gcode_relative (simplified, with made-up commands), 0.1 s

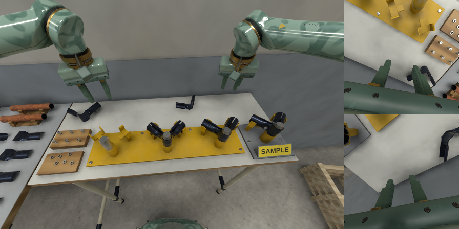R 593 -227 125, 19 -10 -98, 25 97 -5, 34. L 505 246 150, 0 0 -100, -35 94 0, 46. Base. Head 0 50. Camera 171 0 452, 64 0 -77, 0 -100 0

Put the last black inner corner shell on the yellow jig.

M100 (base) 0.0 1.6 0.0
